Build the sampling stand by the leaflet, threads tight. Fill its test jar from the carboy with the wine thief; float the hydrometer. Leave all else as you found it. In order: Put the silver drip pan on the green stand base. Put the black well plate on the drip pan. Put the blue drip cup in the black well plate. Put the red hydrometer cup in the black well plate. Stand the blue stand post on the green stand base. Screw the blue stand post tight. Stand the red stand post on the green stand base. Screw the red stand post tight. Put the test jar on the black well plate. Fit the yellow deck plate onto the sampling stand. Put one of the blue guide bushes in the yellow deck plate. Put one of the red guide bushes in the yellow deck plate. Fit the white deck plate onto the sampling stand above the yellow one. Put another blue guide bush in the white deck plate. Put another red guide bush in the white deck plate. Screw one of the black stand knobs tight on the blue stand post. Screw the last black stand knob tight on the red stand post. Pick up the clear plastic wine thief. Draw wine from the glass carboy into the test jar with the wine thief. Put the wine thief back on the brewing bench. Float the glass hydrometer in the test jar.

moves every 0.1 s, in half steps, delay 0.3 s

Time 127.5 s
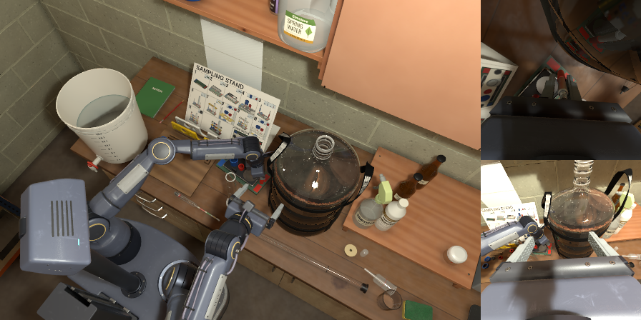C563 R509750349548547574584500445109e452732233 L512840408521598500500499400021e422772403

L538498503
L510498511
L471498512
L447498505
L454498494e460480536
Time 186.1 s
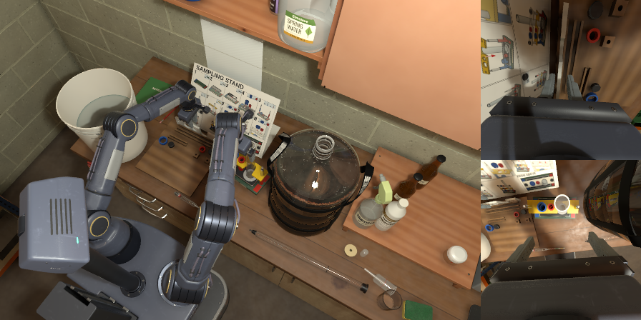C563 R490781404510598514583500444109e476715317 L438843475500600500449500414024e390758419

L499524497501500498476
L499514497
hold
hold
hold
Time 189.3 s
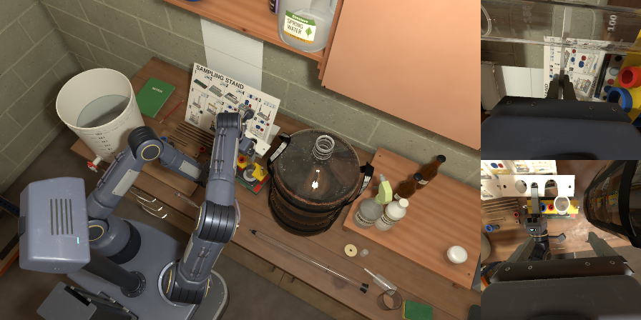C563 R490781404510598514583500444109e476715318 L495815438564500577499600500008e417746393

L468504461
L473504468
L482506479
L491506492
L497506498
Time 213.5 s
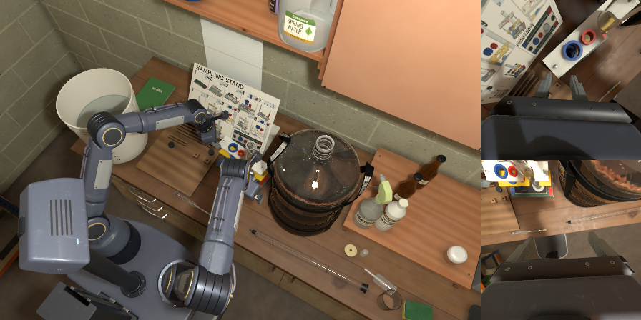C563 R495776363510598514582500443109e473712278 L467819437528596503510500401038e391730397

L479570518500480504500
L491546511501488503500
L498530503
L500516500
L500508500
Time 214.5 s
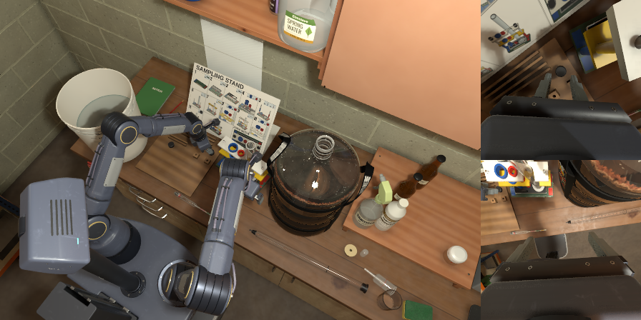C563 R495776363510598514582500443109e473712278 L456847446519598508535500406038e397740404

L503510499
L504524500
L506536502
L508540503
L506536502
L504526500501500498462
L501512498
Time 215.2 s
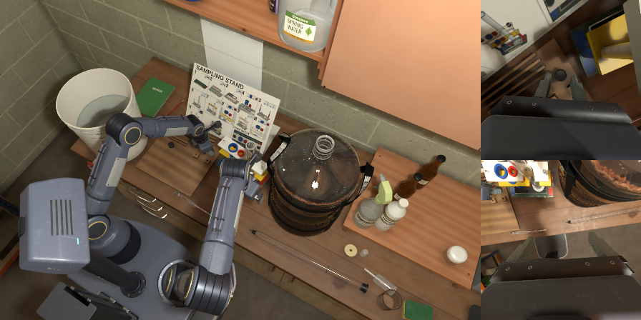C563 R495776363510598514582500443109e473712278 L458853447519598507535500406038e399744405

hold
L501504498
L499504497
hold
hold
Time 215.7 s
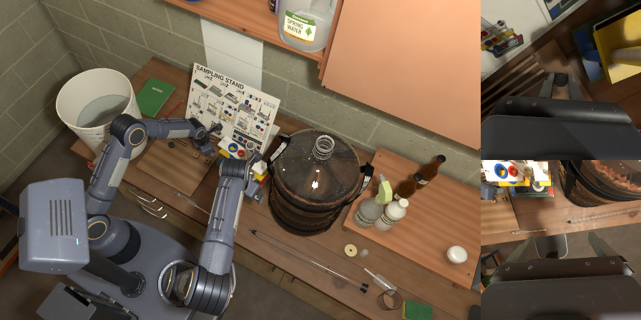C563 R495776363510598514582500443109e473712278 L458858447520598508535501406027e401747407

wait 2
L499472494
L496440491
L496410481
L493396470
L499388464
L510392466
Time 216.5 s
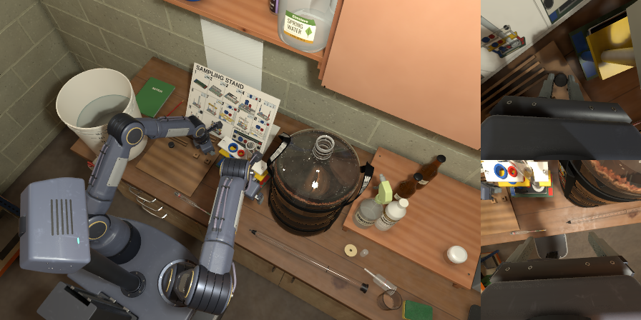C563 R495776363510598514582500443109e473712278 L459852446520598508535500406027e399743405

L524396473
L536398477
L546416487
L553442498
L550482510
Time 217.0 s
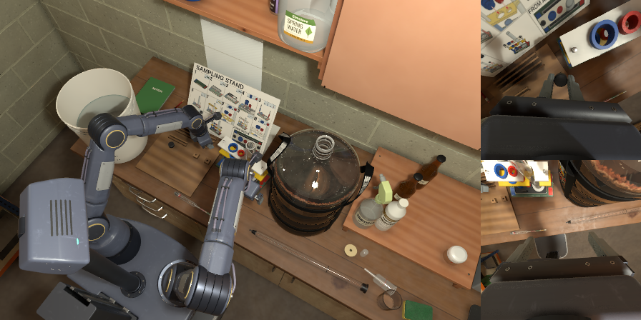C563 R495776363510598514582500443109e473712278 L461823438520598508535501406027e392728394

L540516518
L525526513
L507522504
L498512499
L498506499
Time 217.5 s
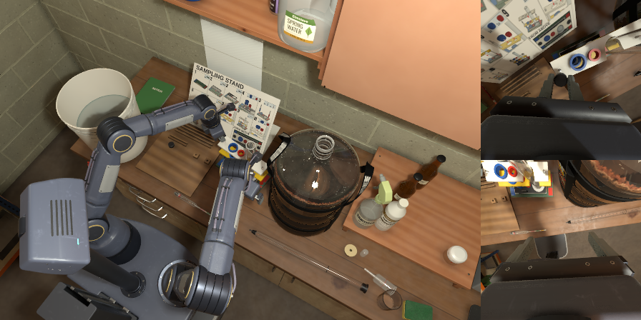C563 R495776363510598514582500443109e473712278 L474812439519598508535500406027e400731393

hold
hold
L496498500
hold
hold
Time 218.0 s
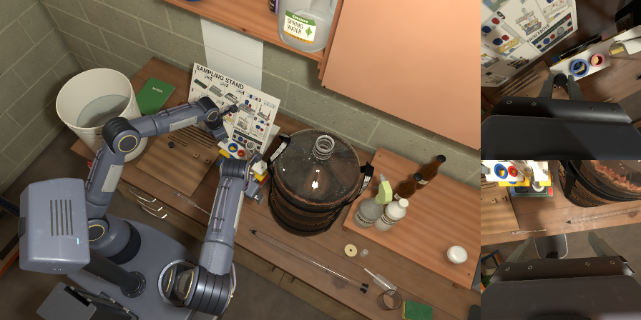C563 R495776363510598514582500443109e473712278 L475816440520598508535500406027e402733394

hold
L500504500
L499508502
L499510502
L497510501
L497510498
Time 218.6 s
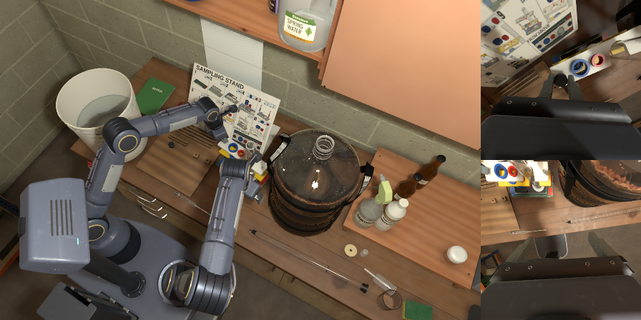C563 R495776363510598514582500443109e473712278 L475817440520598508535500406027e402733394

L497510498
L498512499
hold
L497512501
hold
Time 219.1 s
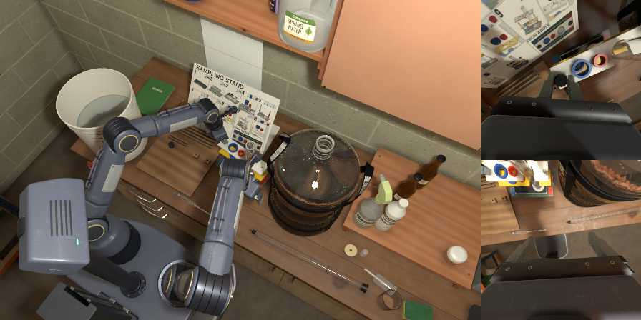C563 R495776362510598514582500443109e473712278 L475818440520598508535500406027e402734394

L500508500
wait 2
L499502502
L498500499
hold
L497500498
hold
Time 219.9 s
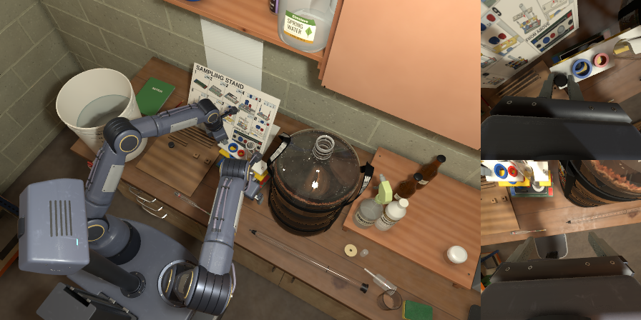C563 R495776363510598514582500443109e473712278 L475819440520598508535500406027e402735395

L497502498
L497504498
L498504499
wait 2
L497502501
L496500500
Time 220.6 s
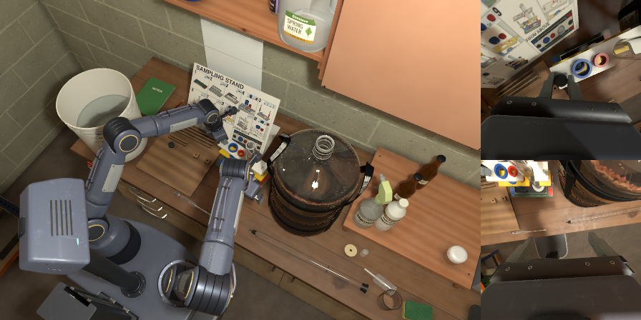C563 R495776363510598514582500443109e473712278 L475819440520598508535500406027e402734394

hold
hold
L495502497
hold
hold
L496504500
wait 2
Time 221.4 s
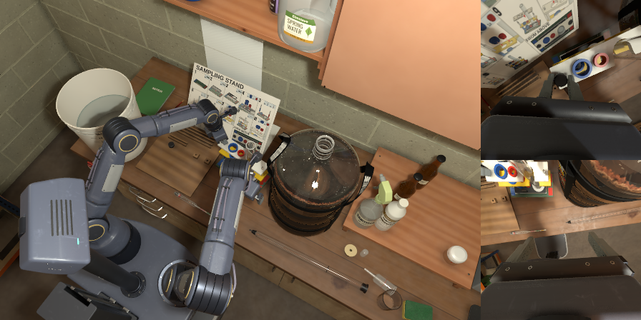C563 R495776363510598514582500443109e473712278 L475819440520598508535500406027e402734394

hold
L497502498
L497500498
L498500496
hold
L499500494
L499502494
L498504496
L497504498
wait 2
L497502498
L497500498
L496500500
hold
L494502501
hold
L496504500
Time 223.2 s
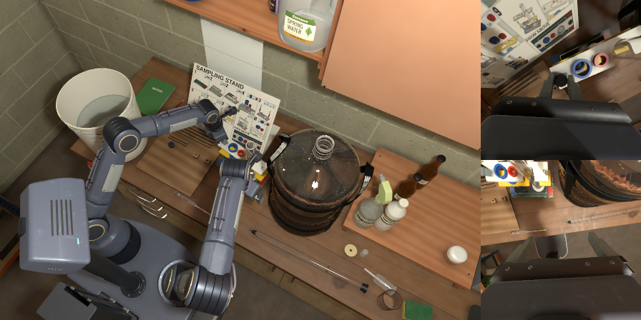C563 R495776363510598514582500443109e473712278 L475819440520598508535500406027e402734394

hold
L497506498
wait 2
L497502498499548502500
L497500498499588502510
L496500500498564499503
L496500500500524500500
L496502500
L498502496
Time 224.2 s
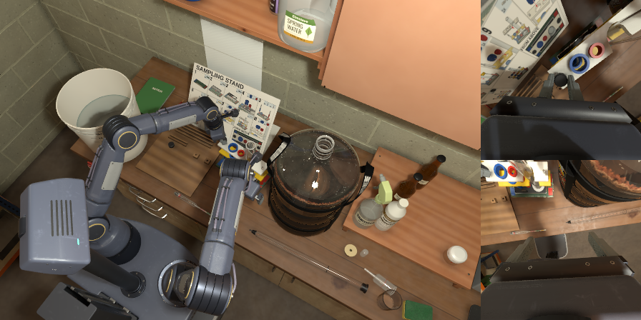C563 R495776363510598514582500443109e473712278 L475819440521598501503500400027e400737399

L497502493
L499500490
L514498490
L526498493
L523498501
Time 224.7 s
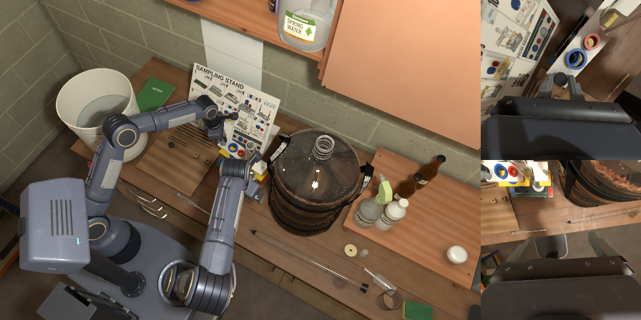C563 R495776363510598514582500443109e473712278 L474820439521598499492500400030e399738400

L504498509
L471498512
L445500508
L451498500
L483498489
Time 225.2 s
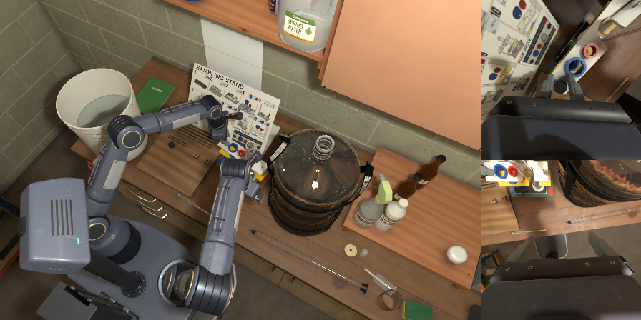C563 R495776362510598514582500443109e473712278 L478820440521598499492500400030e402740401

L526498486
L551498490
L543498499
L514498509
L471498512
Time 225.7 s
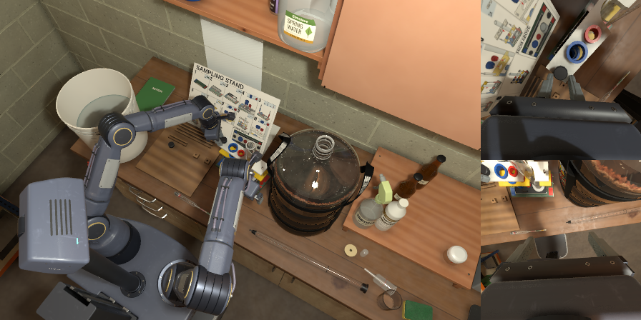C563 R495776363510598514582500443109e473712278 L473820439521598499493500400030e398737400

L444500507
L451498500
L483498489
L526500486
L551500490
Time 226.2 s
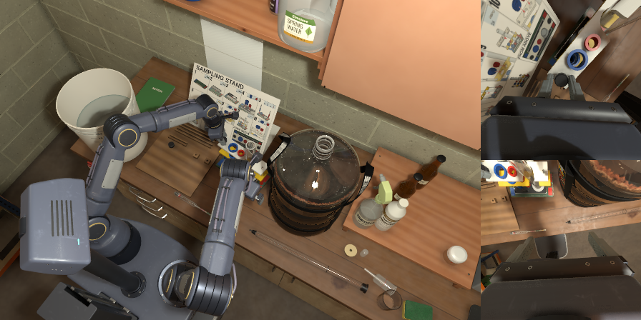C563 R495776362510598514582500443109e473712277 L473820440521598498492500400030e398738401

L543498499
L514498509
L471498512
L444500507
L451498500
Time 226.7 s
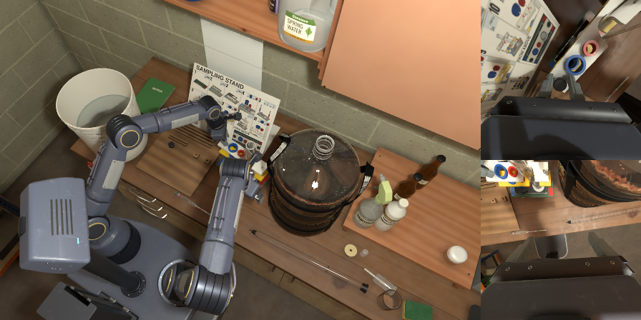C563 R495776363510598514582500443109e473712278 L478820439521598499492500400030e402740400

L481498488
L526500486499500502500
L553498491
L543498499
L511498509
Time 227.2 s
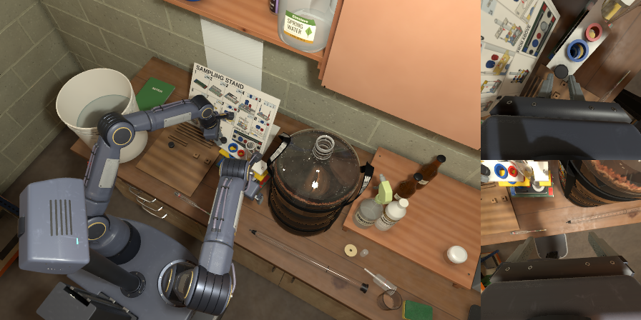C563 R495776363510598514582500443109e473712278 L471820439521598498492500400030e396736400

L469498511
L444500507
L453498499
L479498489
L494500487
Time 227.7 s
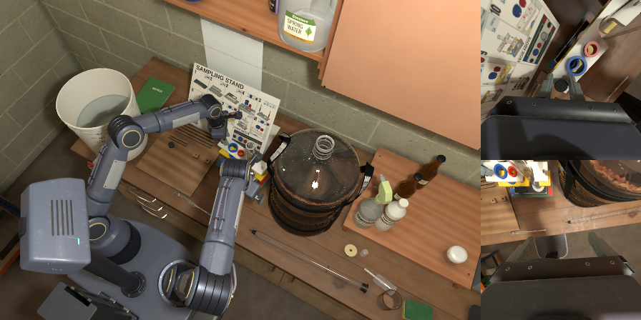C563 R495776362510598514582500443109e473712278 L476820440520598498492499400030e401739401

hold
hold
L529498492
L555498492
L548498499
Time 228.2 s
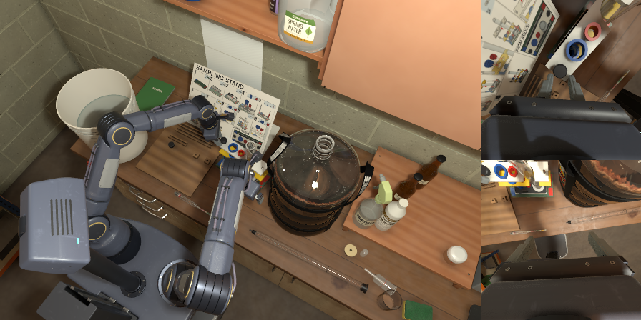C563 R495776363510598514582500443109e473712278 L470820439521598498492500400030e396736400

L514498509
L471498512
L444500507
L453498499e471474493
L483498489
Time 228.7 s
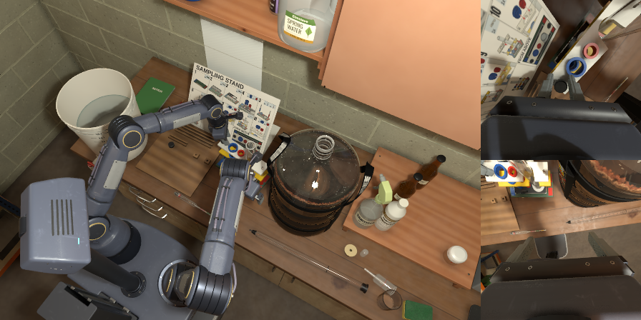C563 R495776363510598514582500443109e473712278 L478820440520598498492500400030e402740401

L527498484
L551498490
L543498499
L514498509
L471498512
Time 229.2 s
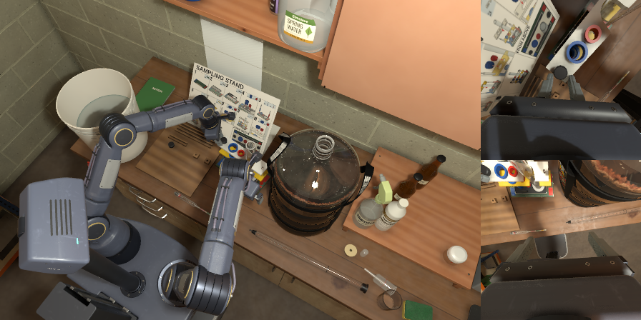C563 R495776363510598514582500443109e473712278 L473820439520598498493500400030e398737400

L444500507
L452498501
L483498489
L524500484
L551498490
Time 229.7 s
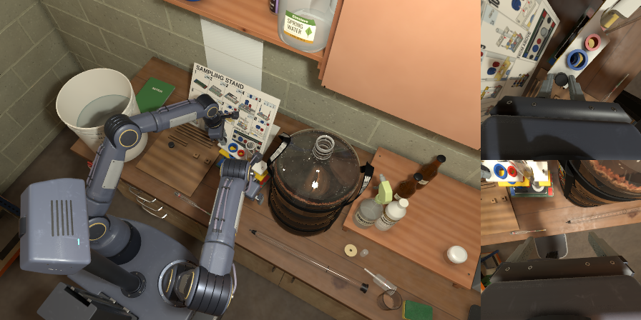C563 R495776362510598514582500443109e473712277 L473820440521598498492499400030e399738401

L544498497
L514498509
L471498512
L444498507
L453498499
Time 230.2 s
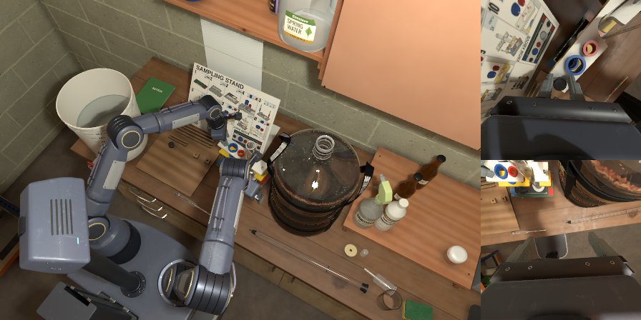C563 R495776363510598514582500443109e473712278 L478820439520598498492500400030e402740400

L483498489
L526500486
L551498490
L547498497
L519500507
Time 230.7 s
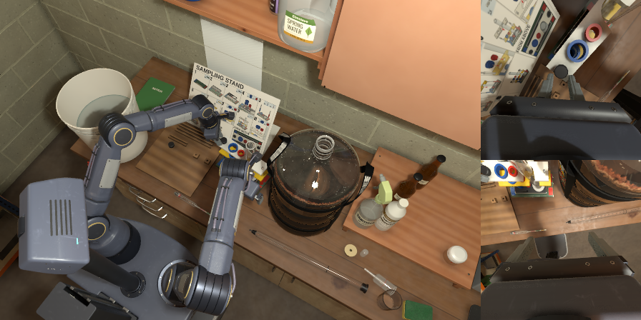C563 R495776363510598514582500443109e473712278 L471820439521598498492500400030e397736400

L486498510
L471498505
L473498502
L482498498502500501490
hold
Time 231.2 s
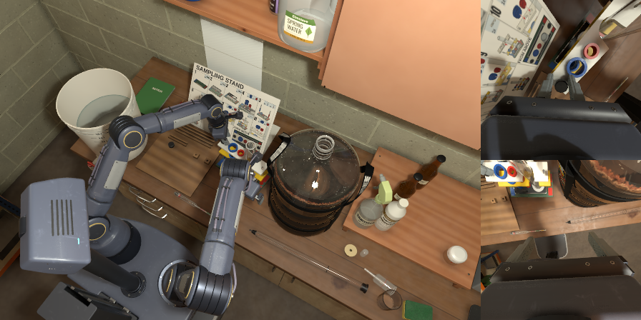C563 R495776362510598514582500443109e473712278 L478820440521598498492499400030e402740400

L498498496500500500500
hold
hold
hold
L498498499500506500500
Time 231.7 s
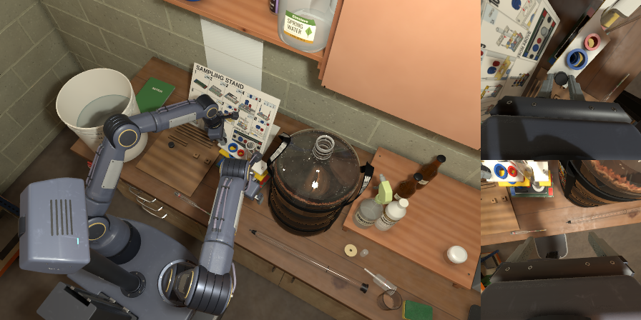C563 R495776363510598514582500443109e473712278 L474820440520598498492500400030e400738400

L498498499501534498500
L498498499501564498490
L498498499500580500500
L498498499500576500500
L498498499501548498500
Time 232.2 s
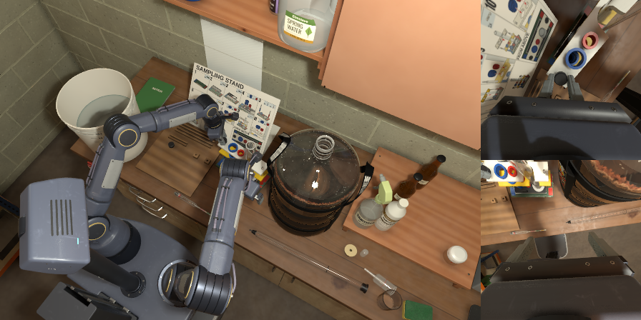C563 R495776363510598514582500443109e473712278 L474820439520598496482500402027e399739401

L498498499501520498500
hold
L497498501500502500500
hold
L496498500500502500510
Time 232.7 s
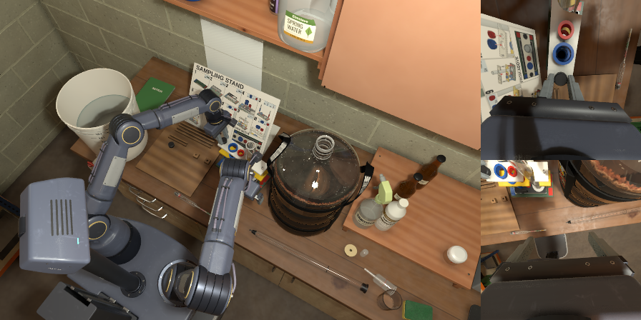C563 R495776363510598514582500443109e473712278 L475820439516598487437500422027e400745406

L496498500500502500506
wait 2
L496496500500500500500
L479476508500492507500
L456464522503482518500
L428498532505466534500
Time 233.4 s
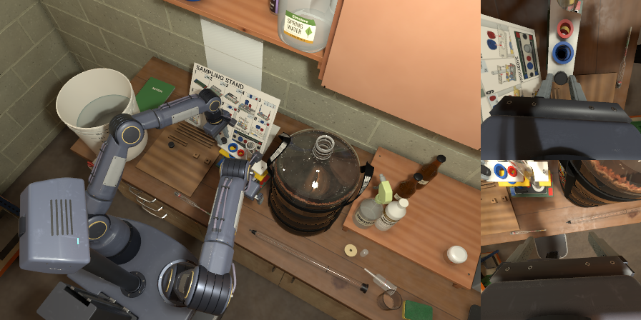C563 R495776363510598514582500443109e473712278 L474820440516598487436500423033e400745406

L405544537506452546500
L396566541506446554503
L396566541506446554500
L396566538506444554500
L394564537506444554505
